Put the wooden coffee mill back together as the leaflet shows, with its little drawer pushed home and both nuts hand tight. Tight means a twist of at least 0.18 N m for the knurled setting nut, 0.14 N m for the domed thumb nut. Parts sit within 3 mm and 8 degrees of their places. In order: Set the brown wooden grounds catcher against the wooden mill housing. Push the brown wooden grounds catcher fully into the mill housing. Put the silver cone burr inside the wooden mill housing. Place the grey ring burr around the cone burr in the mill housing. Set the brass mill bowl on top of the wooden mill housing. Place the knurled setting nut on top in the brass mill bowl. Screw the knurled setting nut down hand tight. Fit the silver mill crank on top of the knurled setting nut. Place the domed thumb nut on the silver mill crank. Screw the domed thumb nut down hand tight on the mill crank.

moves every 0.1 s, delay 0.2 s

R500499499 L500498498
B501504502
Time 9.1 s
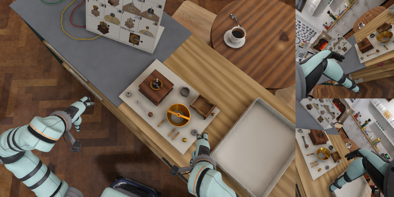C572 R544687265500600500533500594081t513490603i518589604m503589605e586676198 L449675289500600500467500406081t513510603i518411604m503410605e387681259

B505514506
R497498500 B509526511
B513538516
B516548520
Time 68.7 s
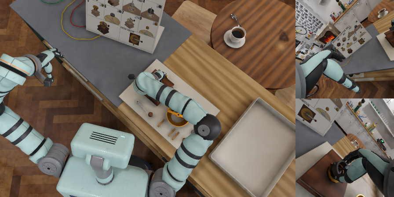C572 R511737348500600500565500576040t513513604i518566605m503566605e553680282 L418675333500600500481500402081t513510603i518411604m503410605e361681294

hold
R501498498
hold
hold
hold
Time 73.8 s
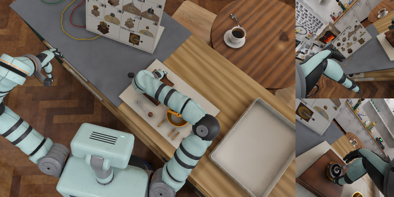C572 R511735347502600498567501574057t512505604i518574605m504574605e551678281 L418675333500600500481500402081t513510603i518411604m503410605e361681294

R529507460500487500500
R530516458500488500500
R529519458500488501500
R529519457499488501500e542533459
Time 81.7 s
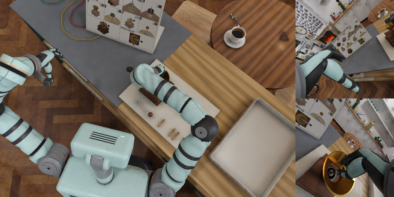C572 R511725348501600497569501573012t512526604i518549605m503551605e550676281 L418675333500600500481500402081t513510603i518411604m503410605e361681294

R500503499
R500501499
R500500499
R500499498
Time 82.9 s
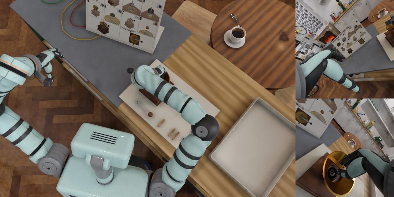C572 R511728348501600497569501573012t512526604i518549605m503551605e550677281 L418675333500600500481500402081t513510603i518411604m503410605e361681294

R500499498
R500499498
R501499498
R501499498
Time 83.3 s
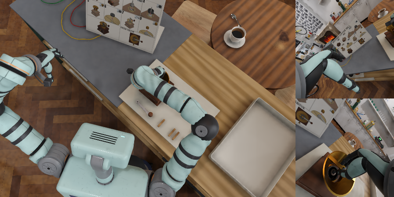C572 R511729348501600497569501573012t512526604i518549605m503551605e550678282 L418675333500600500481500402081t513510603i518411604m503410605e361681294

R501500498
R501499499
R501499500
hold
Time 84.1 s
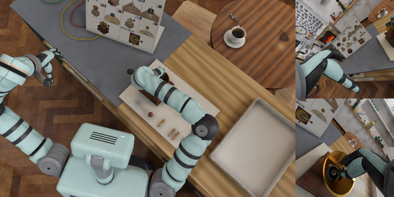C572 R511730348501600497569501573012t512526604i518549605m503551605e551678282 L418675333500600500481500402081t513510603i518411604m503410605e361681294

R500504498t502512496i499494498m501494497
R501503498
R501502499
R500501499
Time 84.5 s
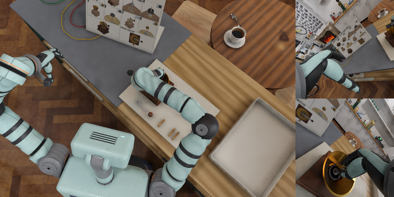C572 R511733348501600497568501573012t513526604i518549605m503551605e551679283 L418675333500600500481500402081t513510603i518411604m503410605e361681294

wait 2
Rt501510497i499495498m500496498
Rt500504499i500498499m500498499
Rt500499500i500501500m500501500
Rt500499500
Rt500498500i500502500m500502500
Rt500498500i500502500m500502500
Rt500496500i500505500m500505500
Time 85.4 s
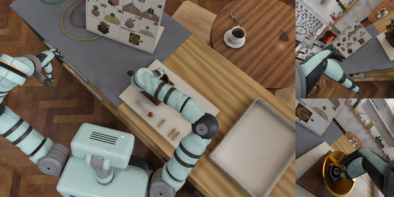C572 R511734348501600497569501573015t513524604i518551605m504553605e551680283 L418675333500600500481500402081t513510603i518411604m503410605e361681294

Rt500493500i500509500m500508500
hold
hold
hold
hold
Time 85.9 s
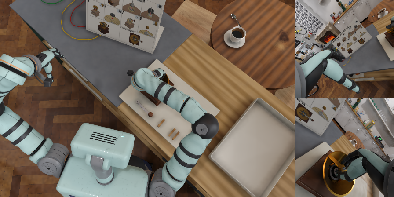C572 R511734348501600497569501573028t513519604i518559605m504560605e551680283 L418675333500600500481500402081t513510603i518411604m503410605e361681294

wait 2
R501497498
R501489498
R500478499
R500467499
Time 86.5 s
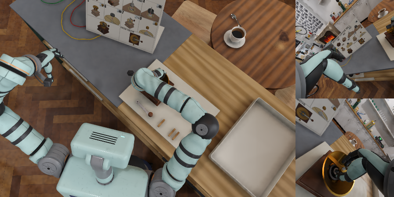C572 R511734348501600497569501573032t513517604i518561605m504562605e551679283 L418675333500600500481500402081t513510603i518411604m503410605e361681294

R500459499
R501461498
R501468498
R500481499
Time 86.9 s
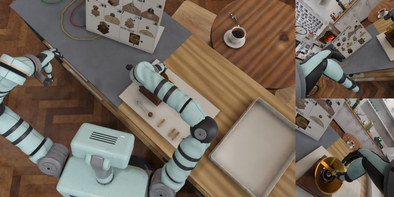C572 R511718348501600497569502573032t513517604i518561605m504562605e549674279 L418675333500600500481500402081t513510603i518411604m503410605e361681294

R500493499500500500500
hold
hold
hold
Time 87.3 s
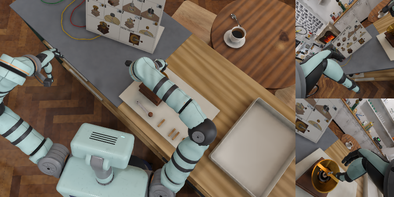C572 R511712348501600497569502573032t513517604i518561605m504562605e546671277 L418675333500600500481500402081t513510603i518411604m503410605e361681294

hold
B500502499
B502508494
B506518487
B509529479
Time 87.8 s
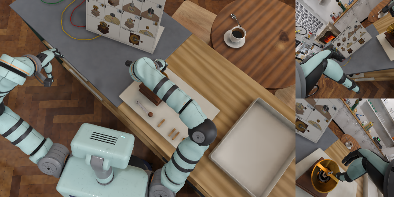C572 R511712348501600497569502573032t513517604i518561605m504562605e546671277 L418675333500600500481500402081t513510603i518411604m503410605e361681294

B512539473
B515547467
B517553462
B518558459
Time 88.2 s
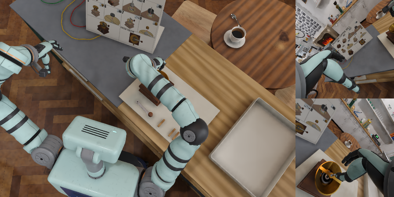C572 R508712350500600497573502568032t513517604i518561605m504562605e539672278 L415675341500600500475500403081t513510603i518411604m503410605e355682306

B519561457
B520561456
B519560457
B518557459
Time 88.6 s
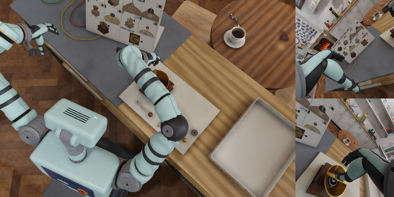C572 R501712357500600497582502557032t513517604i518561605m504562605e523672280 L407675361500600500462500408081t513510603i518411604m503410605e345681331

B516552463
B514545469
B511536475
B508526481
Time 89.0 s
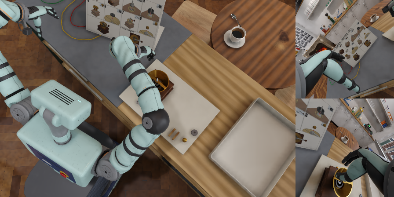C572 R496712364500600496588502547032t513517604i518561605m504562605e509672285 L403675380500600500451500413081t513510603i518411604m503410605e338681358

B505515489
hold
hold
hold
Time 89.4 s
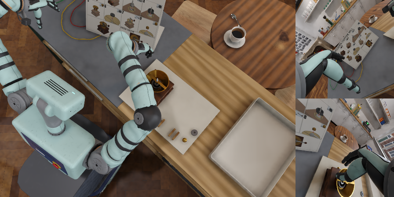C572 R494712367500600496590502543032t513517604i518561605m504562605e502671287 L402675387500600500447500415081t513510603i518411604m503410605e336681371

hold
hold
hold
hold
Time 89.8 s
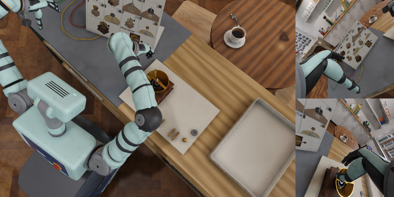C572 R494712366500600497590502543032t513517604i518561605m504562605e502671288 L402675386500600500447500415081t513510603i518411604m503410605e335681371

hold
R508503488t500496500i500505500m500504500
R517509478500501500500t500495500m500505500
R525513470i500505500
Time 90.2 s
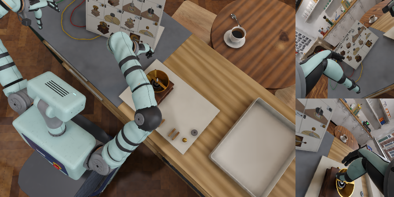C572 R495712366500600497590502543032t513517604i518561605m504562605e502671288 L402675386500600500447500415081t513510603i518411604m503410605e335681371

R529516464501501500500
R531517461501502500500
R531516461
R530517462499502500500e523520465
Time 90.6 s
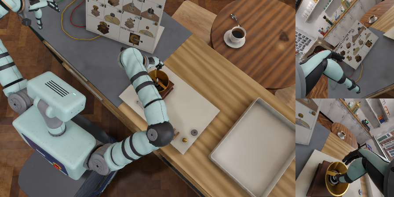C572 R506719353500600498591501542042t513512604i518566605m504566605e512674276 L402675386500600500447500415081t513510603i518411604m503410605e335681371

R530517462500502500500e522525465
R531517462
R531517461500502500500
R530516462
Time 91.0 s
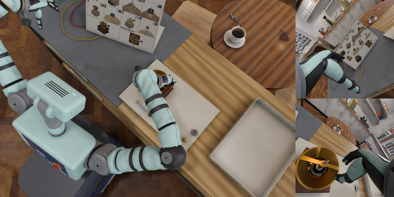C572 R521727337500600499592501539042t513512604i518567605m504567605e523683258 L402675386500600500447500415081t513510603i518411604m503410605e335681371

R529517463
R530517462500502500500
R530517462
R530517462500502499500
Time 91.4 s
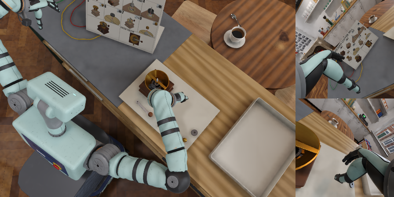C572 R535736320500600500593501538042t513512604i518567605m504567605e528695240 L402675386500600500447500415081t513510603i518411604m503410605e335681371

R530516462500502499500
R530516462
R528516464500502500500
R523513471
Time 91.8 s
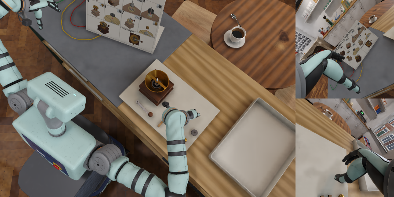C572 R550744304500600500594500535042t513512604i518567605m504567605e526709222 L403675386500600500447500415081t513510603i518411604m503410605e336681371

R516509479
R509504487
R503500494
R500499498
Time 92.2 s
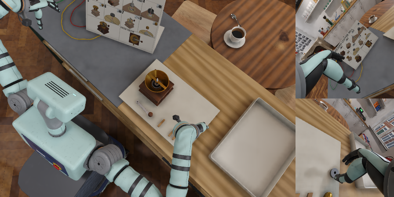C572 R559750293499600501594500534042t513512604i518567605m504567605e522716212 L403675386500600500447500415081t513510603i518411604m503410605e336681371

hold
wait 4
R498498500
hold
R499498500
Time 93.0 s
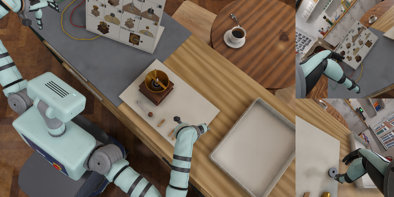C572 R560750292500600500594500534042t513512604i518567605m504567605e521717211 L403675386500600500447500415081t513510603i518411604m503410605e336681371

hold
hold
R499508499e501503501
R499517500e501504501
R499519500
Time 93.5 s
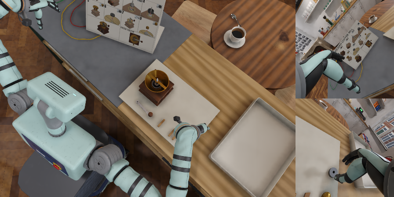C572 R560751292500600500594500534042t513512604i518567605m504567605e521717211 L403675386500600500447500415081t513510603i518411604m503410605e336681371

R499518499
R499514499500501499500
R499510499
R498505500500500500500
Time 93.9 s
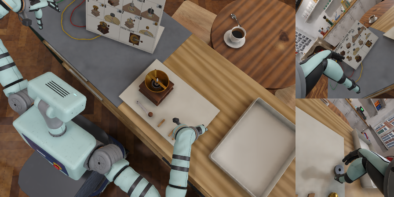C572 R560760292500600500594500534042t513512604i518567605m504567605e521718211 L403675386500600500447500415081t513510603i518411604m503410605e336681371

hold
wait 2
Rt500505500i500496500m500495500
hold
Ri500496500
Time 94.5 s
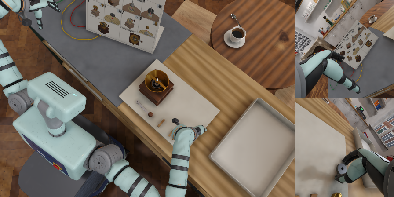C572 R560762292500600500594500533042t512513604i518567605m504567605e521718211 L403675386500600500447500415081t513510603i518411604m503410605e336681371

Rt501505500i500496500m500495500
R500499499i500496500m500496500
Rt501505500m500496500
Rt500505500i500496500m500496500
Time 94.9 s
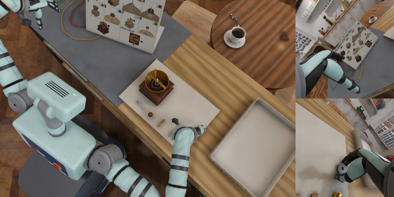C572 R560762292500600500594500533033t512515604i518561605m504561605e521718211 L402675386500600500447500415081t513510603i518411604m503410605e336681371

Rt500505500m500496500
Rt500506499i500497500m500495500
Rt500507499i500497500m500501500
Rt500502500i500496501m500501500
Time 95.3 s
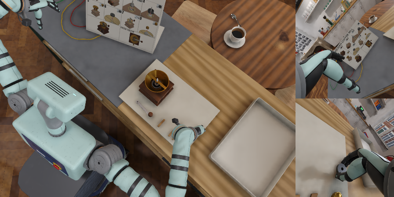C572 R560762292500600500594500533027t512517605i518557605m504556605e521718211 L402675386500600500447500415081t513510603i518411604m503410605e336681371

Rt500502500i500501501m500499500
Rt501507499i500498499m500497499
Rt501512497i500496498m500495499
Rt501515497i500494498
hold
Ri499494498m500495498
hold
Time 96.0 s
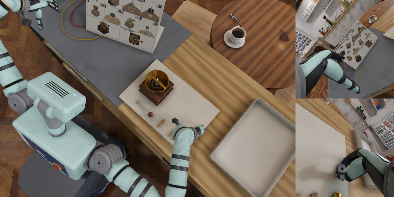C572 R560762292500600500594500533024t513519604i518555605m503556605e521718211 L402675386500600500447500415081t513510603i518411604m503410605e336681371

hold
R496488504500499500500
R491476510500497500500
R483471519500492499500
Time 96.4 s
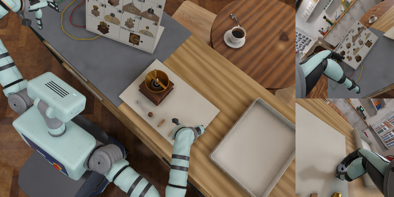C572 R560762292500600500594500533024t513519605i517555605m503556605e521718211 L402675386500600500447500415081t513510603i518411604m503410605e336681371

R475470528500487500500t500509498i500496499m501496499
R472471533500486500500t500510498i500495499
R471472534501486500500t500511498m500495499
R471473534501486500500t500512497i500493498m500494498
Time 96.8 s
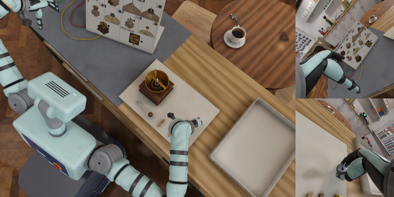C572 R553751300500600500590500544024t513519605i517556605m503556605e523714215 L403675386500600500447500415081t513510603i518411604m503410605e336681371

R470473534500486500500t500513497
R470472534500486500500
R471472534501485501500
R471472534501485501500e501475530
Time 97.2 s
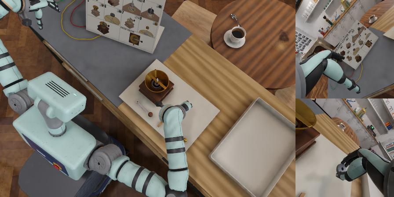C572 R540740315501600499578500562024t512520605i518555605m503556606e527706226 L403675386500600500447500415081t513510603i518411604m503410605e336681371

R471473534501486500500
R471472534501486500500
R471473534500486500500
R471474534501486500500
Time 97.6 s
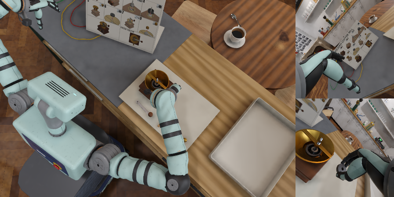C572 R528729329500600500565500576024t512520605i518555605m503556606e528695240 L403675386500600500447500415081t513510603i518411604m503410605e336681371

R473478532501486500500
R482496520501491500500
R491513508501496501500
R497513502
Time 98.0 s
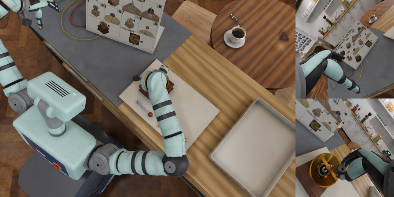C572 R514717345501600499544500590024t512520605i518555605m503556606e525687254 L402675386500600500447500415081t513510603i518411604m503410605e336681371

R500505500
hold
R499499499
hold
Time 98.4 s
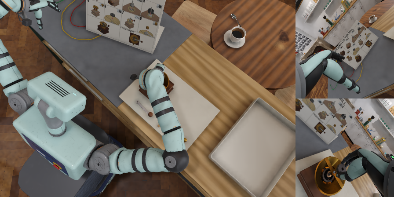C572 R511722348500600500541500591024t512520605i518555605m503556606e526688256 L403675386500600500447500415081t513510603i518411604m503410605e336681371

hold
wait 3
R500499498
hold
hold
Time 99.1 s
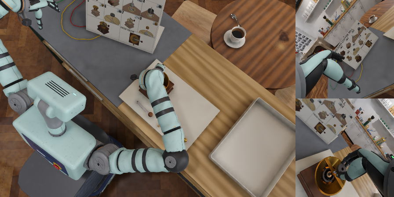C572 R511722348500600500541500591024t512520605i518555605m503556606e526688256 L402675386500600500447500415081t513510603i518411604m503410605e336681371

hold
R499498499500500499500
R499499499500500498500
R498500499500500498500
R499501499
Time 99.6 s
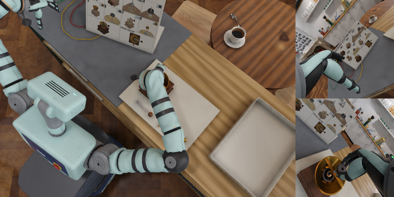C572 R511722348500600500541500591024t512520605i518555605m503556606e526688256 L402675386500600500447500415081t513510603i518411604m503410605e336681371

R499501499500500499500
R499501498
R499502499
R500503499
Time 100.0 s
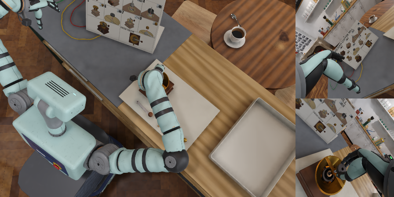C572 R511724348502600500541499591024t512520605i518555605m503556606e526688256 L402675386500600500447500415081t513510603i518411604m503410605e336681371

R500504499
R499503499
R499501499
hold
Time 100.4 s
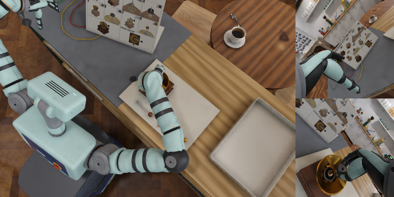C572 R511725348503600500541499591024t512520605i518555605m503556606e526689256 L402675386500600500447500415081t513510603i518411604m503410605e336681371

R499499498
R500500498
R500500499
R500501500
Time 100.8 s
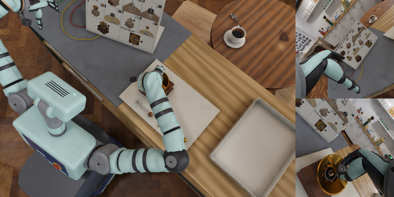C572 R511726348503600500541499591024t512520605i518555605m503556606e526689256 L402675386500600500447500415081t513510603i518411604m503410605e336681371

R499503500t501510498i499496499
R499502499t501509498
R499501499
hold
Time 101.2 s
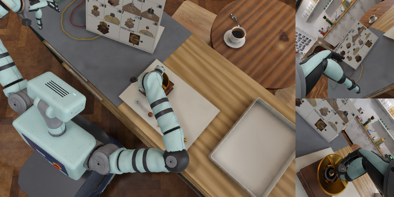C572 R511728348503600500541499591024t512520605i518555605m503556606e527689256 L402675386500600500447500415081t513510603i518411604m503410605e336681371

R499499498
R500499498
hold
R500499499
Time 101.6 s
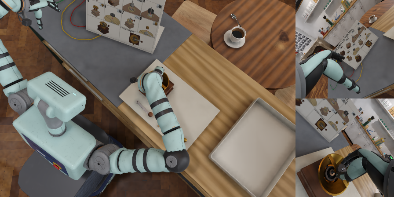C572 R511728348503600500541499591024t513519605i517556605m503556605e527690256 L402675386500600500447500415081t513510603i518411604m503410605e336681371

R500500499
R500500499
R499501499
R499501499
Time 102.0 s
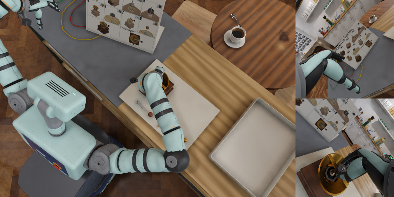C572 R511729348503600500541499591024t513519605i517556605m503556605e527690256 L402675386500600500447500415081t513510603i518411604m503410605e336681371

R500500499
R500500498
hold
R500500499t499510498i500495499
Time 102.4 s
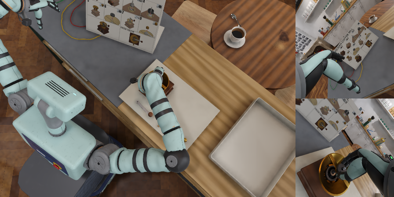C572 R511730348503600500541499591024t513519605i517556605m503556605e527690256 L402675386500600500447500415081t513510603i518411604m503410605e336681371

Rt499511498i500494499
Rt499513497m501494498
Ri500493499
R500499499
hold
Rt498513497
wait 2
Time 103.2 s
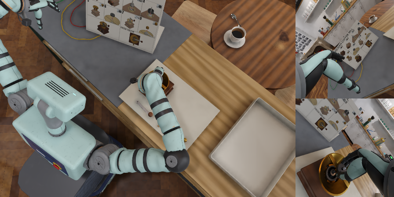C572 R511730348503600500541499591024t513520605i518555605m504556605e527690256 L402675386500600500447500415081t513510603i518411604m503410605e336681371

Rt499506499i500497499m500497499
Rt501500500i500501500m500499500
Rt500499500m500501500
Rt500499500i500502500m500502500
Rt500498500i500502500m500503500
